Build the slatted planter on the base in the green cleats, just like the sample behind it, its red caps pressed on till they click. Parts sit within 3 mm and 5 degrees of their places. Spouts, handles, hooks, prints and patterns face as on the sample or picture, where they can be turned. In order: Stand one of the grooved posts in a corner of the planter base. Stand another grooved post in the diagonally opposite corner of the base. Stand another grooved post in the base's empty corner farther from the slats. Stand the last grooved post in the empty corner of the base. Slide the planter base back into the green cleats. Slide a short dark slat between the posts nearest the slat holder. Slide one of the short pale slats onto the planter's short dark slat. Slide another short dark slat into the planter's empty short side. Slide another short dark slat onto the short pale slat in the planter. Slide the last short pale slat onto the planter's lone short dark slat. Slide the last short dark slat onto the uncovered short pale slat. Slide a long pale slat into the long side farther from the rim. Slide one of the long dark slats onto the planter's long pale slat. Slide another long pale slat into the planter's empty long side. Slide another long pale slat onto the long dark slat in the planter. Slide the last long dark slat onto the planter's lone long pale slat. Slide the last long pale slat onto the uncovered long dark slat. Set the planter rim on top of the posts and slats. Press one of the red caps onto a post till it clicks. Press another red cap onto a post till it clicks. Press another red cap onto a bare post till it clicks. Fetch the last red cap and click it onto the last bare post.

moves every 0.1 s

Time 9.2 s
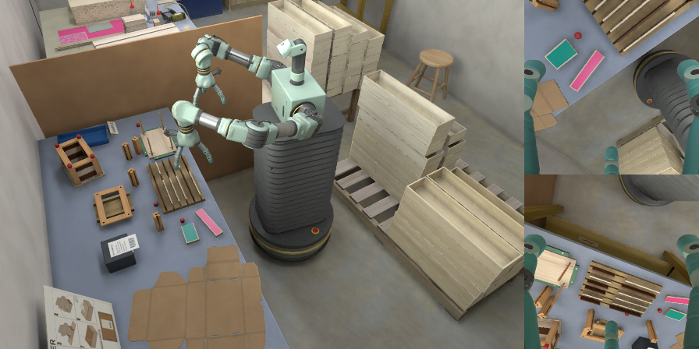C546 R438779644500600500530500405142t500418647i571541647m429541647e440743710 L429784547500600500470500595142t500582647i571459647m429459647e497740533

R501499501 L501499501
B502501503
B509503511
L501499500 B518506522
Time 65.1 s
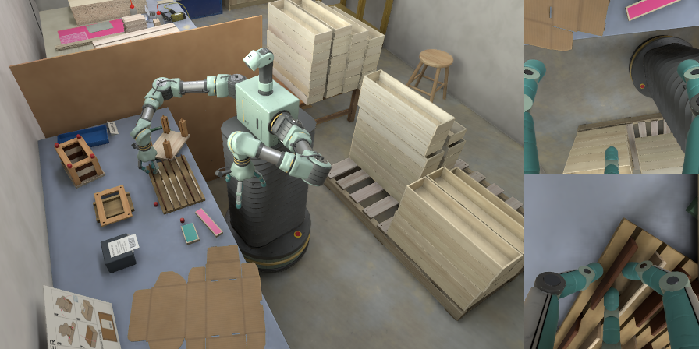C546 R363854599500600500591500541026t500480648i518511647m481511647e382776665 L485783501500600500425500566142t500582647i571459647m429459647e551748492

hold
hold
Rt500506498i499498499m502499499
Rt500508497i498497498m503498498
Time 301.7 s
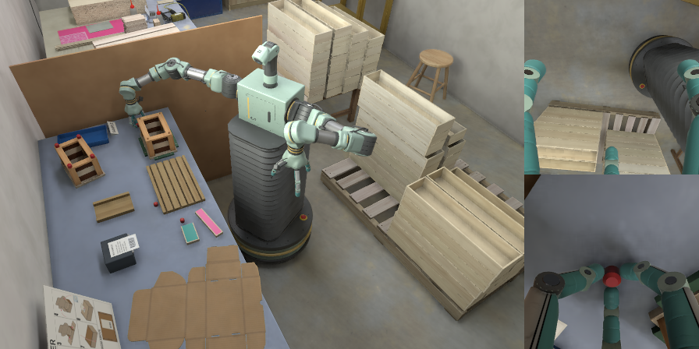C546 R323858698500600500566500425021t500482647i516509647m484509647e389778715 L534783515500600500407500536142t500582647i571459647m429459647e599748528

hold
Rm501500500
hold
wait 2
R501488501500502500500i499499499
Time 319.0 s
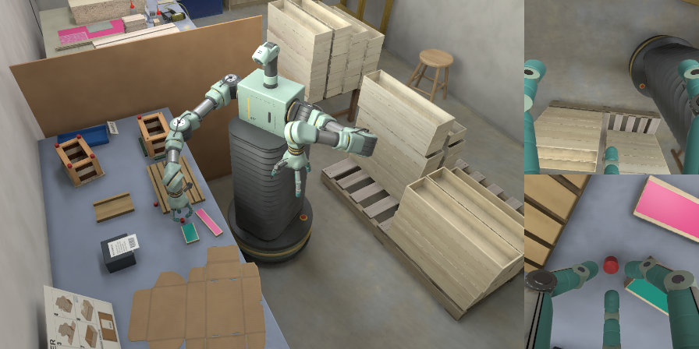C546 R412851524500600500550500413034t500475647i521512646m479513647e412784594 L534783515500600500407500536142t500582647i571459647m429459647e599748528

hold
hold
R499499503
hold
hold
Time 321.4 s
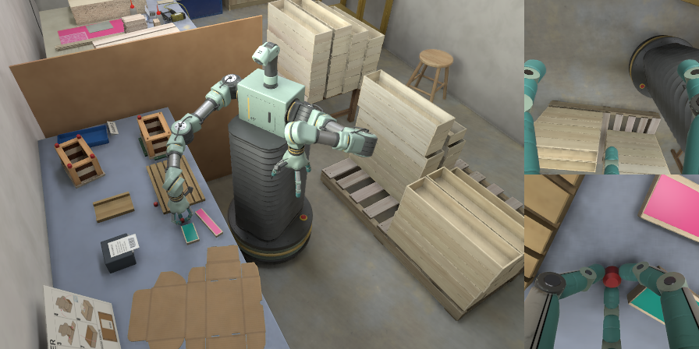C546 R411859524500600500550500413020t500483647i516509647m484509647e413788594 L534783515500600500407500536142t500582647i571459647m429459647e599748528

hold
hold
R500488503
R498478505
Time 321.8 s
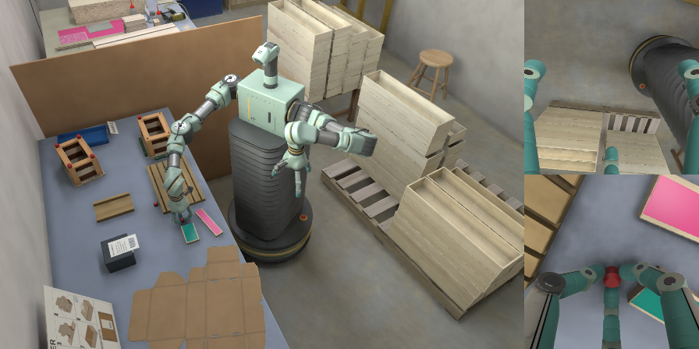C546 R411857524500600500550500413020t500483647i516509647m484509647e413788594 L534783515500600500407500536142t500582647i571459647m429459647e599748528

R492468517
R484467532
R476471547
R471478556
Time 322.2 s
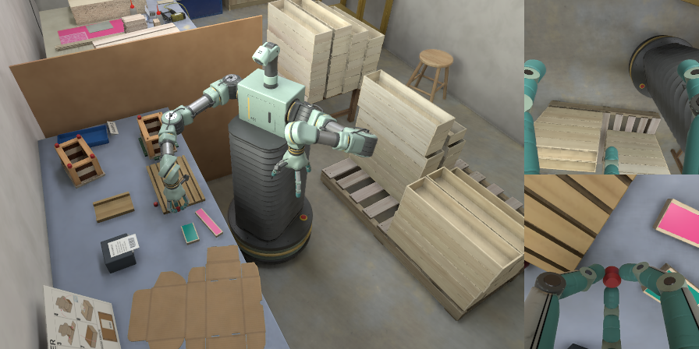C546 R406847534500600499550500413020t500483647i516509647m484509647e402781603 L534783515500600500407500536142t500582647i571459647m429459647e599748528

R469483560
R469485561
R469484561
R469484561501500500500
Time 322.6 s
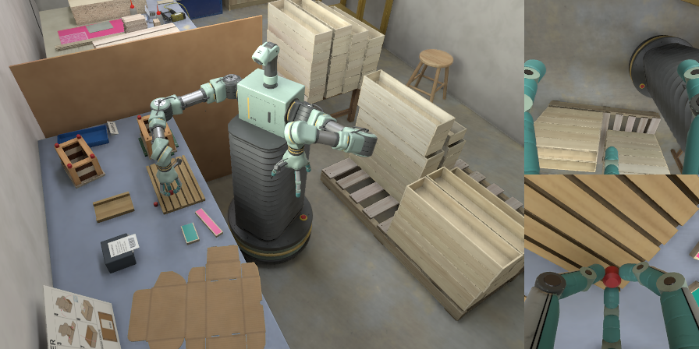C546 R396842555500600499549499413020t500483647i516509647m484509647e387777623 L534783515500600500407500536142t500582647i571459647m429459647e599748528

R469485561
R469485561
R469485561
R468485561
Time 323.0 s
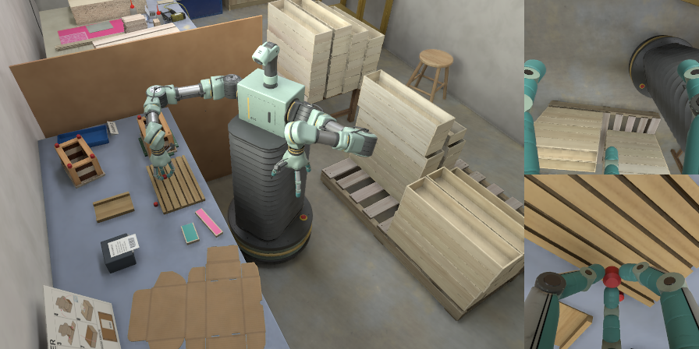C546 R385837576500600500550500413020t500483647i516509647m484509647e378774644 L534783515500600500407500536142t500582647i571459647m429459647e599748528

R468484560
R469485560
R470485560
R470485560
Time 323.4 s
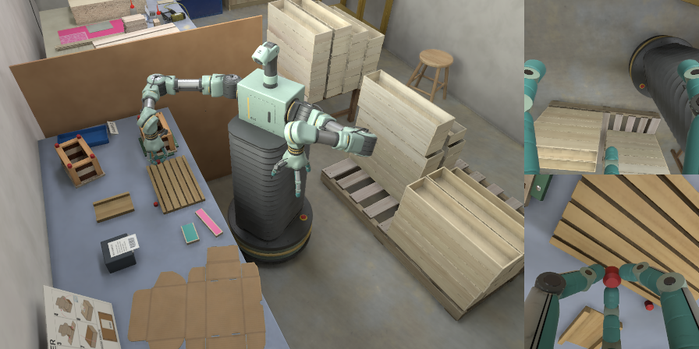C546 R375832597500600500550500413020t500483647i516509647m484509647e375771665 L534783515500600500407500536142t500582647i571459647m429459647e599748528

R469484560
R469484560
R469484560
R470485558
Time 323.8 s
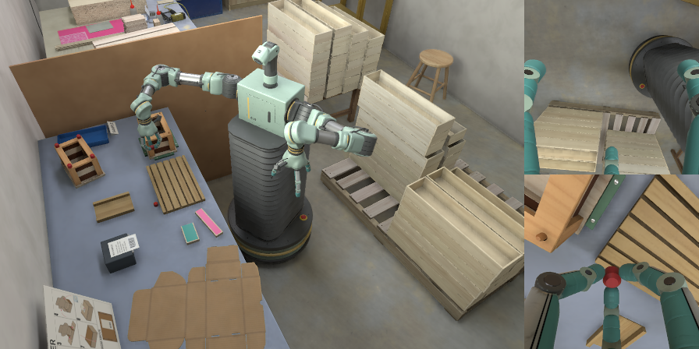C546 R366828615500600500550500413020t500483647i516509647m484509647e377770685 L534783515500600500407500536142t500582647i571459647m429459647e599748528

R473487552
R478489543
R485492532
R490493521
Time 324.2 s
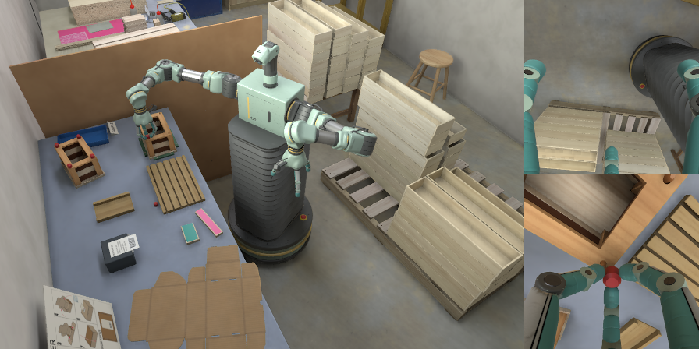C546 R358824631500600500550500413020t500483647i516509647m484509647e381770698 L534783515500600500407500536142t500582647i571459647m429459647e599748528

R495496512
hold
hold
R501498500
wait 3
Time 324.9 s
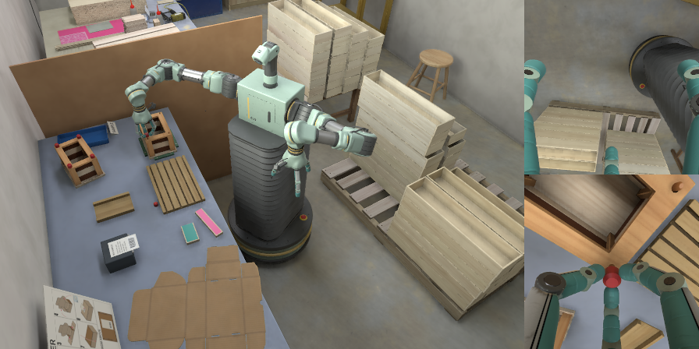C546 R356823634500600500550500413020t500483647i516509647m484509647e381770699 L534783515500600500407500536142t500582647i571459647m429459647e599748528

hold
R502498499
hold
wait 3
R500501501500500499500
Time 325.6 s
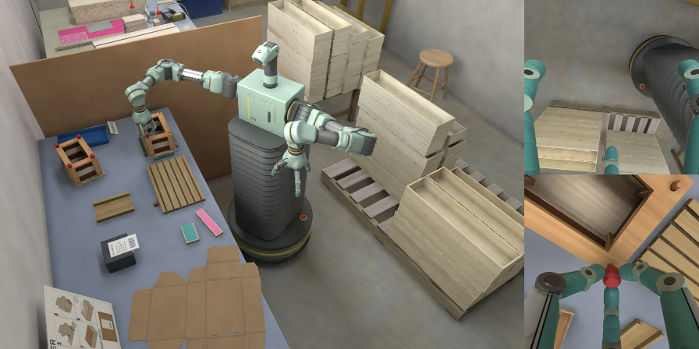C546 R357823633500600500550500413020t500483647i516509647m484509647e381770699 L534783515500600500407500536142t500582647i571459647m429459647e599748528

R500504502499500499500
R500506502
R500506502
R500505501
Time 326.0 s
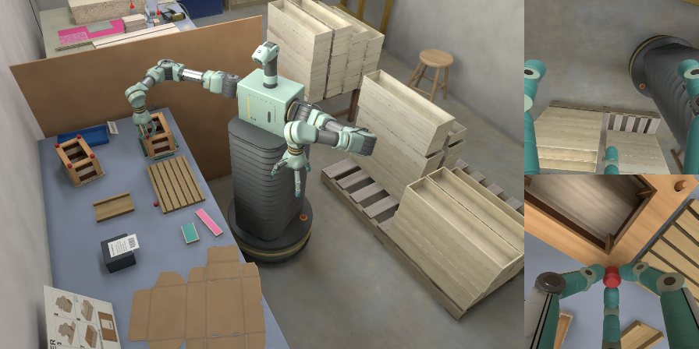C546 R356825634501600499550499413020t500483647i516509647m484509647e381771700 L534783515500600500407500536142t500582647i571459647m429459647e599748528

R501505501
R501505500
R501505500
hold
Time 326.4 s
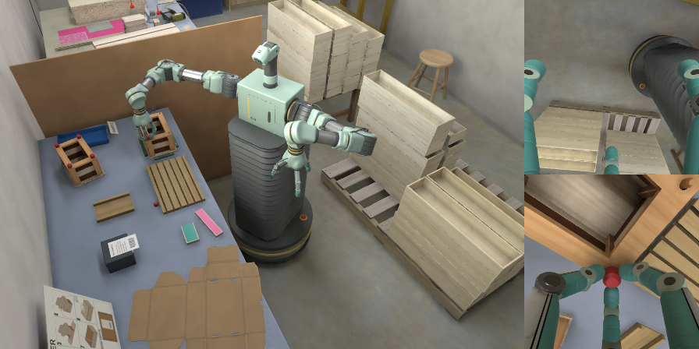C546 R356827634501600499550499413020t500483647i516509647m484509647e381772700 L534783515500600500407500536142t500582647i571459647m429459647e599748528

hold
R501499501
Ri499499500m501500500
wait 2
Ri499499500m502499500
R501499501i498499500m502499499
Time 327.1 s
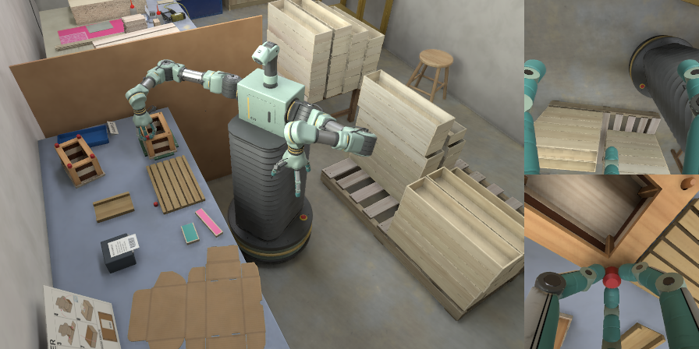C546 R356828634501600499550499413019t500483647i515508647m485509647e381772700 L534783515500600500407500536142t500582647i571459647m429459647e599748528

hold
Ri498500499m502499498
Rt500500499
R501499501i498500498
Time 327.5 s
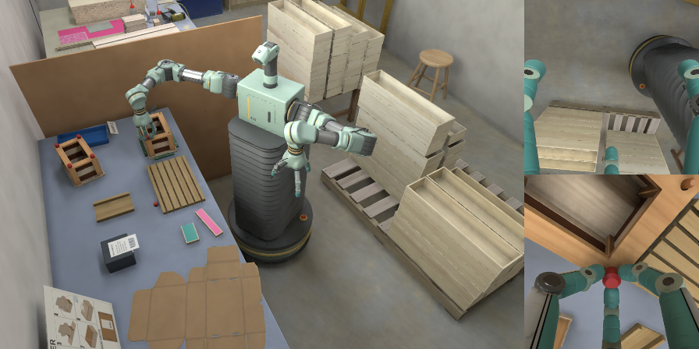C546 R356828634501600499550499413018t500483646i515509647m485508646e382772700 L534783515500600500407500536142t500582647i571459647m429459647e599748528

Ri499500498m502500500
R501499501
Rt500491500i509506499m490506499
Ri509506498m492505498
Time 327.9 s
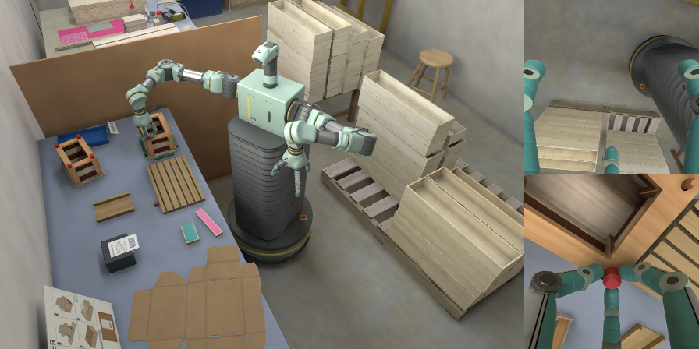C546 R356828634501600499549499413027t500478646i518511645m482511646e382772700 L534783515500600500407500536142t500582647i571459647m429459647e599748528

Ri511506500m491505498
Ri505502501m495503500
Ri501500502m499501501
Ri498499502m501499502
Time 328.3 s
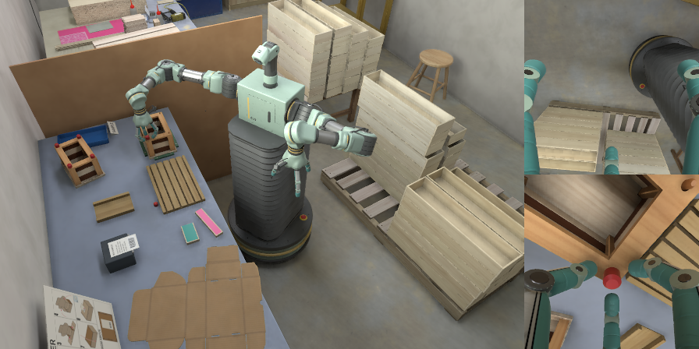C546 R356828634501600499550499413040t500474646i525514646m476514645e382772700 L534783515500600500407500536142t500582647i571459647m429459647e599748528

hold
Rm501499501
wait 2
R501491500t500504501i495497500m504498500
R501484500501500501500
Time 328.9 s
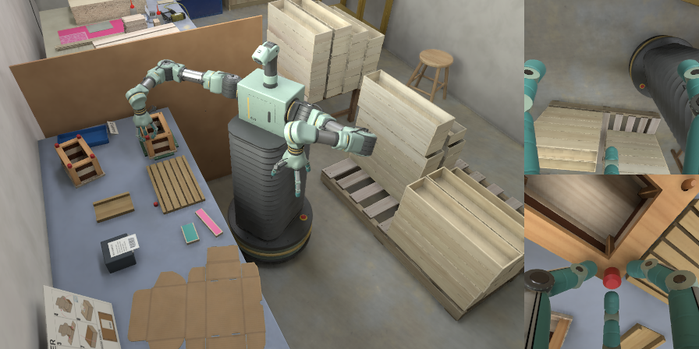C546 R356828634501600499550499413036t500474646i522513647m477513647e382772700 L534783515500600500407500536142t500582647i571459647m429459647e599748528

R501483500t500504500i495497500m504498500
R501488501t500506500i495497500m504497500
R501493501t500506500i495497500m504497500
R501495501t500505500i495497500m504497500
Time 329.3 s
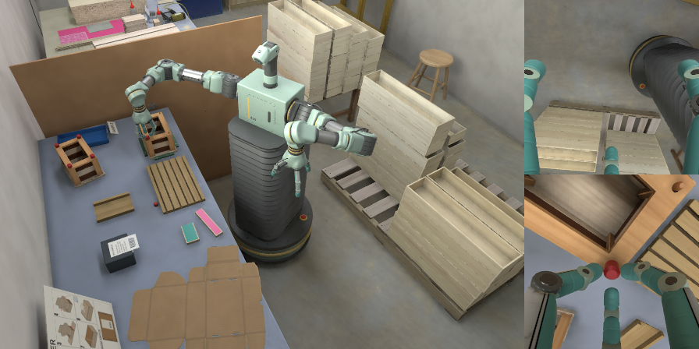C546 R356823634500600500550500413023t500481647i516510647m482510647e381771699 L534783515500600500407500536142t500582647i571459647m429459647e599748528

Rt500506500i495497500m505498500
Rt500506500i495497500m505498500
R501500500t500505500i495497500m505498500
R501501500t500506500i495497500m505497500
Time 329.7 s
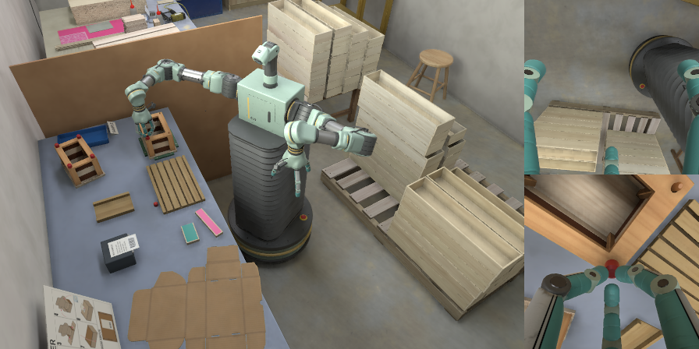C546 R356823634500600500550500413011t500487647i511507647m487508647e381771699 L534783515500600500407500536142t500582647i571459647m429459647e599748528

R501504501t500506500i495497500m505497500
R501506501t500506500i495497500m505497500
R501509501t500505499i496497499m505497499
R501510501t500502499i497498498m502499499
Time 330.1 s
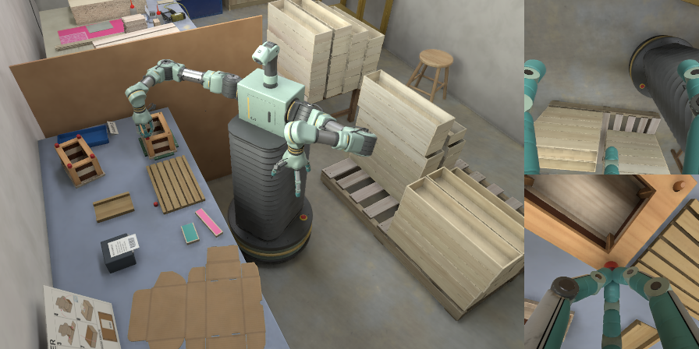C546 R357824634500600500550500413001t500493648i507505648m492505648e381771699 L534783515500600500407500536142t500582647i571459647m429459647e599748528

R501513502t500507496i491494494m508495495
R500515502
R500515502
hold
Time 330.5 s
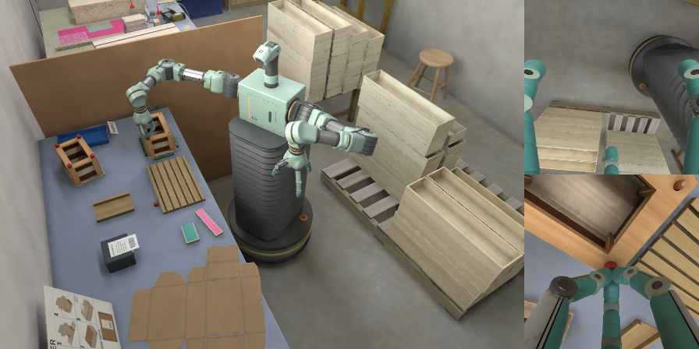C546 R357824633499600499549500413001t500492647i508504647m491505647e381771699 L534783515500600500407499536142t500582647i571459647m429459647e598748528

hold
R500505502t500507497
R500496502t500502498i495498497m504498497
R500494502t500493499i504503499m496503499
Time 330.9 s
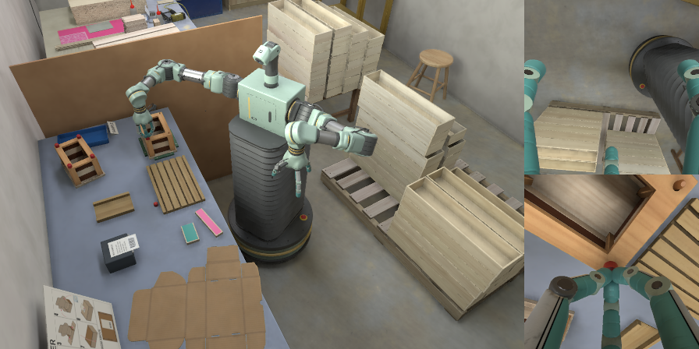C546 R357824633500600500549500413001t500493647i507504647m491505647e381771699 L534783515500600500407500536142t500582647i571459647m429459647e598748528

R500494502t500487500i511506500m491506500
R502499502t500487501i512506500m489506501
R502504502
R502510501t500497500
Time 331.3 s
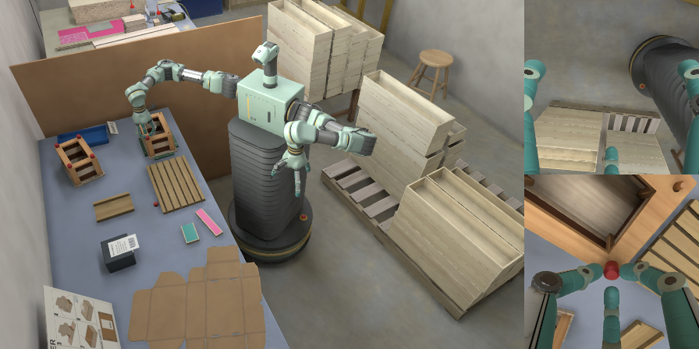C546 R357824634500600500550500413024t500480647i517510646m483510646e381771699 L534783515500600500407500536142t500582647i571459647m429459647e599748528

R501513501m499501500
hold
R501505501
hold
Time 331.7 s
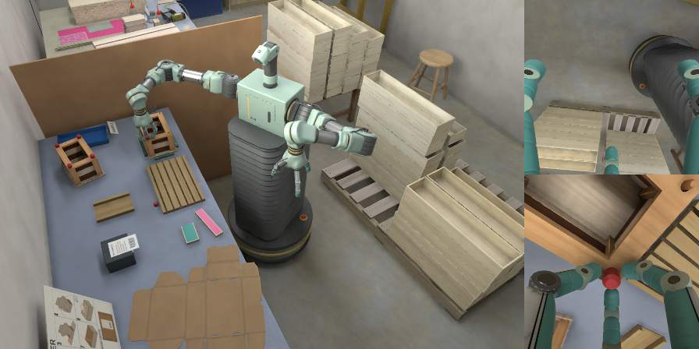C546 R357828634500600500550500413027t500479647i519510646m482511647e381772700 L534783515500600500407500536142t500582647i571459647m429459647e599748528

R501499501
hold
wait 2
R500498500
hold
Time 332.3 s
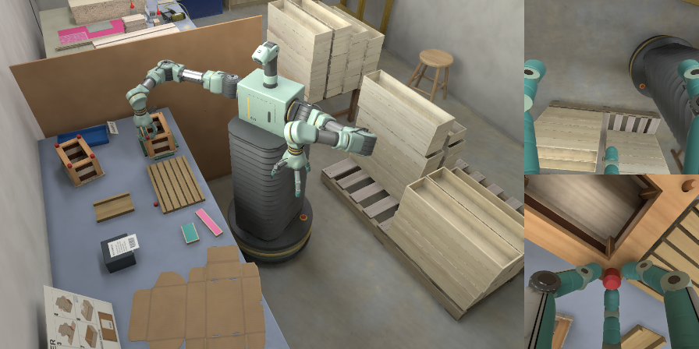C546 R356828634500600500550500413027t500479647i519510646m482511647e381772700 L534783515500600500407500536142t500582647i571459647m429459647e599748528

hold
hold
R501499500t500504500i497498500m503498500
Rt500505500i496498500m504497500
Ri496498500
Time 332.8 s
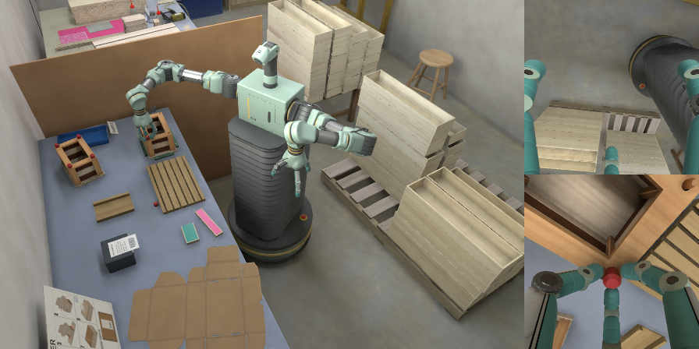C546 R356828634500600500550500413022t500482647i517509646m484509647e381772699 L534783515500600500407500536142t500582647i571459647m429459647e599748528

Rt500503499i496498499m504498499
Rt500507496i491495495m510495495
Rt500506497i493496496m508496496
Ri493496497m508496496
R501497501t500506497i491495496m509495495
R501496501t500507497m510494494
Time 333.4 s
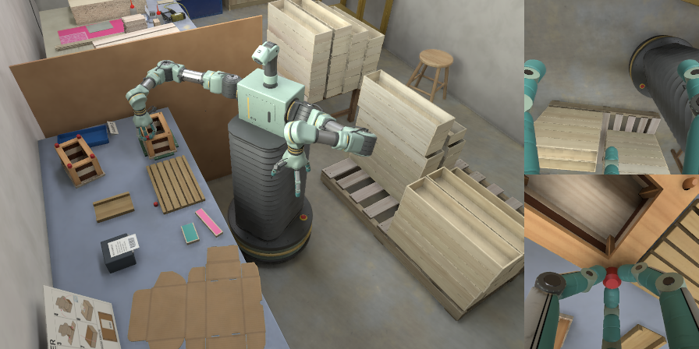C546 R356828634500600500550500413016t500485646i514508646m486508646e381772699 L534783515500600500407500536142t500582647i571459647m429459647e599748528

Ri490495495
Rm510494495
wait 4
R502497500
hold
Rt500508496i489494494m511494494
hold
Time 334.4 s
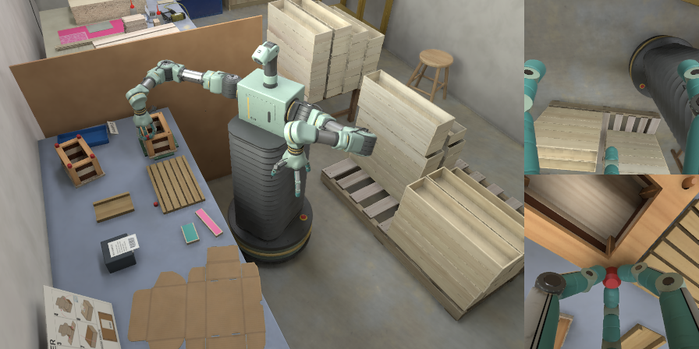C546 R356828634500600500549500413016t500485646i514508646m486508646e381772700 L534783515500600500407500536142t500582647i571459647m429459647e599748528

hold
Rt500484500i509505499m491505499
Rt500487498i508505498m492505498
Rt500488496i508505498m492505498
Rt500494500i510506500m489507500
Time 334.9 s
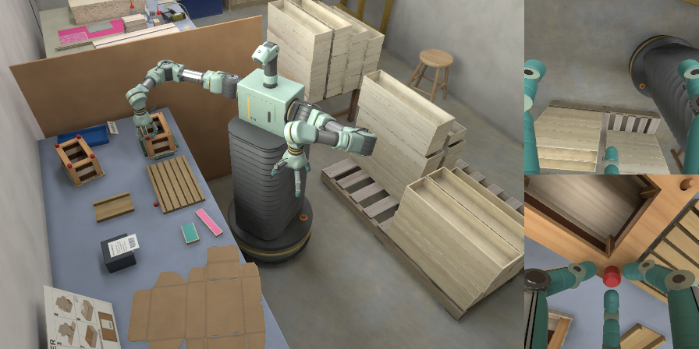C546 R357827634500600500550500413034t500472644i520511644m480512644e381772699 L534783515500600500407500536142t500582647i571459647m429459647e599748528

Rt500498502i505503502m494503502
Rt500501504m498502503
Ri499500502m501499502
Rm502499501
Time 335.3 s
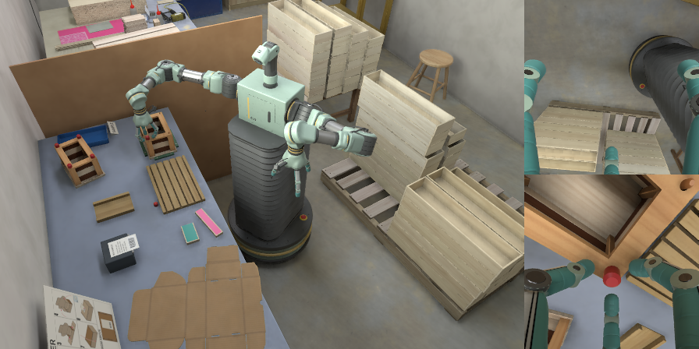C546 R357827634500600500550500413044t500471646i526515646m474515646e381772699 L534783515500600500407500536142t500582647i571459647m429459647e599748528

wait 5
R501499501
hold
hold
R501490501e500494498
R501482501500501500500
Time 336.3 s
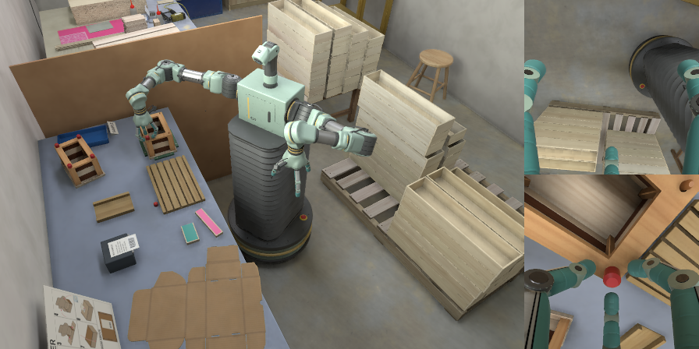C546 R357826634500600500549500413041t500472647i524514646m475514647e381772700 L534783515500600500407500536142t500582647i571459647m429459647e599748528

R501479500500507500500
R501485500500514500500
R501491500500520500500
R501493501500522500500
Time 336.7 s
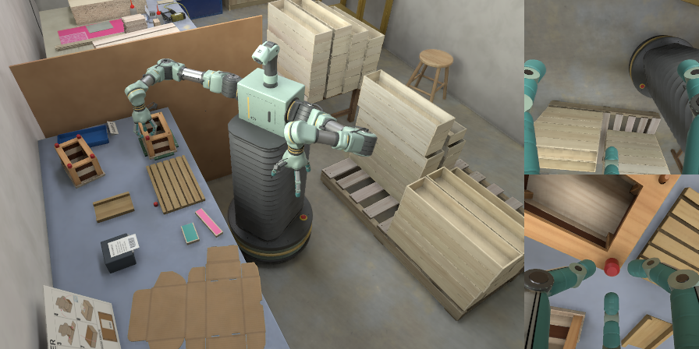C546 R357822634500600500538500407041t500472647i524514646m475514647e381770699 L534783515500600500407500536142t500582647i571459647m429459647e599748528

R501494501500522500500
R502494501500522500500
R502494502500523500500
R503494502500523500500
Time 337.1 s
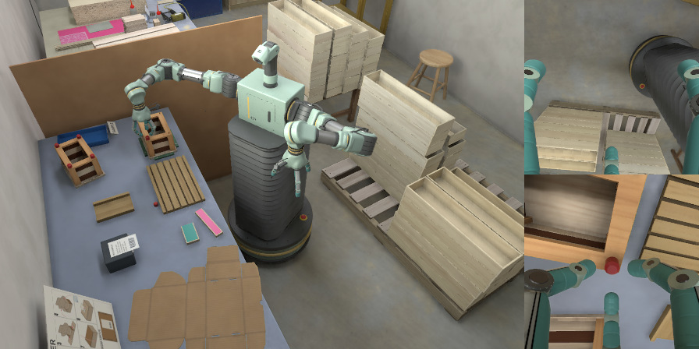C546 R357820634500600500508500400041t500472647i524514646m475514647e381770699 L534783515500600500407500536142t500582647i571459647m429459647e599748528

R504494502500523500500
R504495502500522500500
R504495502500522500500
R504495503500522500500
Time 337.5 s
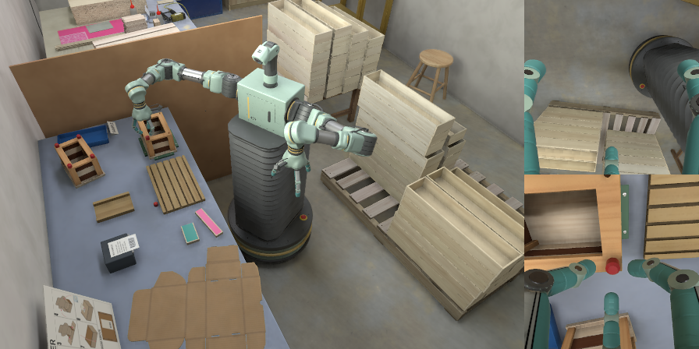C546 R358819634500600500485500401041t500472647i524514646m475514647e382770700 L534783515500600500407500536142t500582647i571459647m429459647e599748528

R505495503500522501500
R505495503500522501500
R504495502500522500500
R504495502500522500500
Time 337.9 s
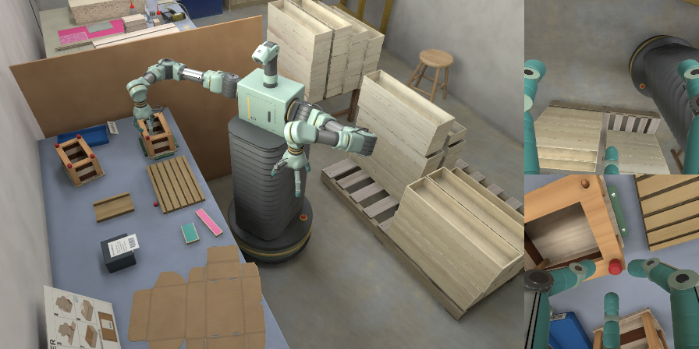C546 R359817635500600500456500410041t500472647i524514646m475514647e382770701 L534783515500600500407500536142t500582647i571459647m429459647e599748528

R503496502500518500500
R503496501500513500500
R502497501500507500500
hold
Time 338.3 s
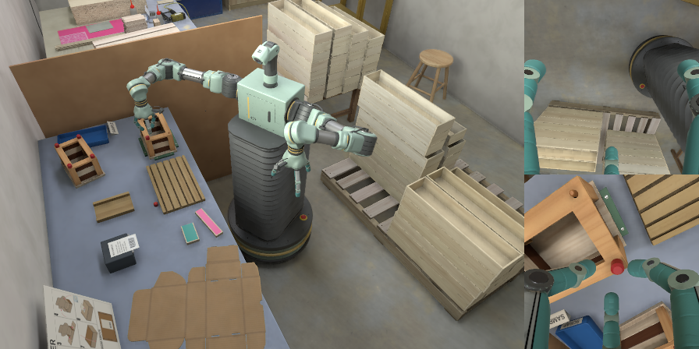C546 R360816635500600500443500418041t500472647i524514646m475514647e382770701 L534783515500600500407500536142t500582647i571459647m429459647e599748528

R501499501500501500500
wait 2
B501500501
B506504509
B515510525
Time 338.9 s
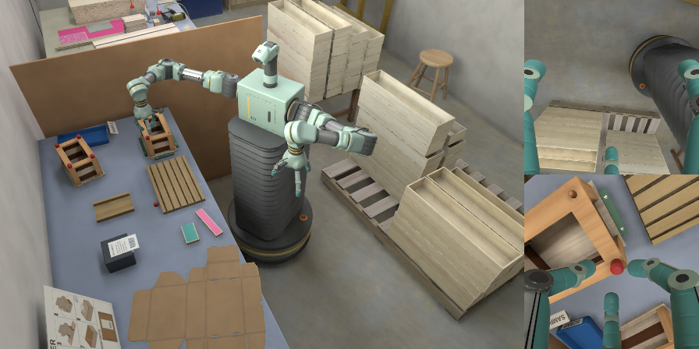C546 R360817634500600500443500418041t500472647i524514646m475514647e382770699 L534783515500600500407500536142t500582647i571459647m429459647e599748528

B525518543
B534525558
B540530568
B542532572
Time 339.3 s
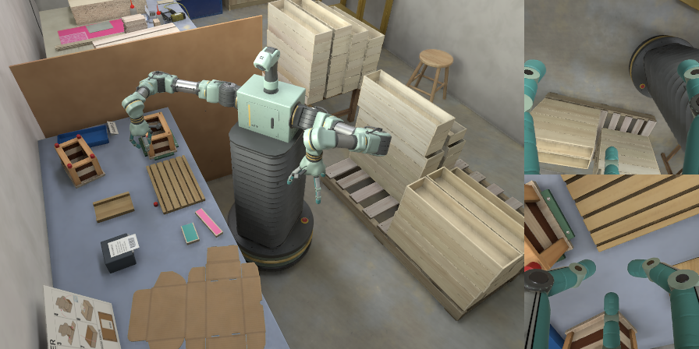C546 R363817596500600500456500410041t500472647i524514646m475514647e375770664 L553783503500600500402500522142t500582647i571459647m429459647e616748526

B540530570
B535526561
B527520548
B517513530
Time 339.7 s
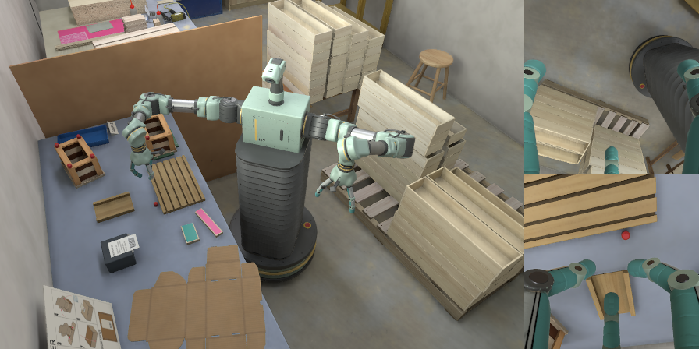C546 R375816552500600501472501404041t500472647i524514646m475514647e375770622 L578783493499600501400499505142t500582647i571459647m429459647e636748527

B507505513
hold
hold
hold
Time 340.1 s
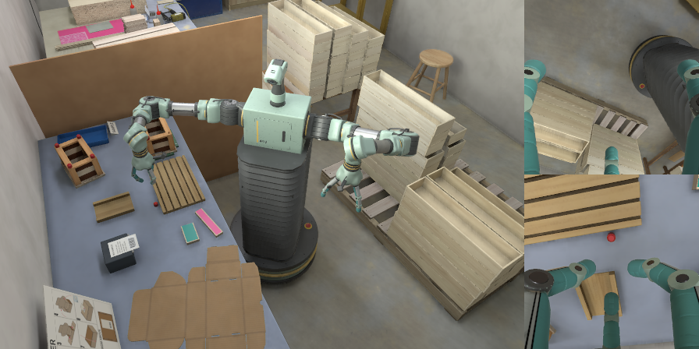C546 R377816548500600500474500403041t500472647i524514646m475514647e375770617 L581783494500600500400500503142t500582647i571459647m429459647e638748528

hold
hold
hold
hold
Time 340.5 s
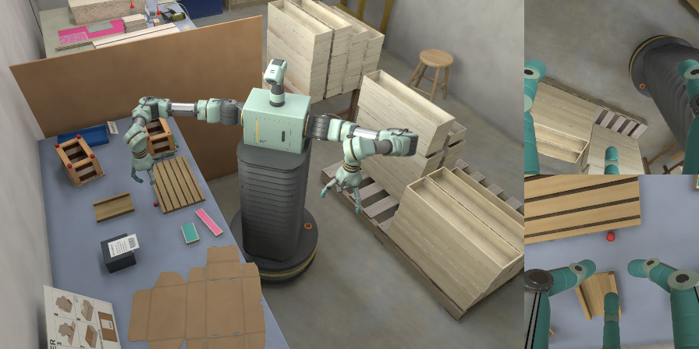C546 R377817547500600500474500403041t500472647i524514646m475514647e375770616 L581783493500600500400500503142t500582647i571459647m429459647e638748528

hold
hold
hold
hold
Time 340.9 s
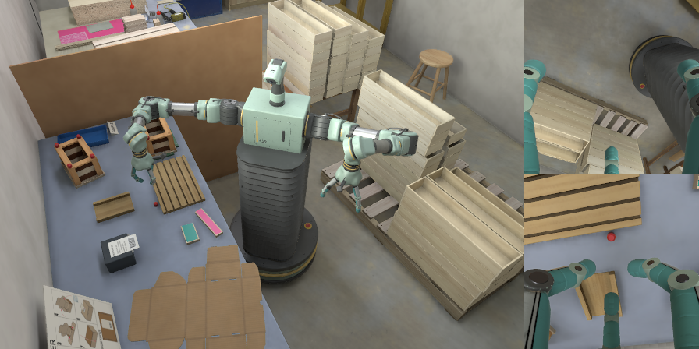C546 R377817547500600500474500403041t500472647i524514646m475514647e375770617 L581783493500600500400500503142t500582647i571459647m429459647e638748528

R501507500504503498500
R501515501508507495500
R501525501512510492500
R500529501513512491500
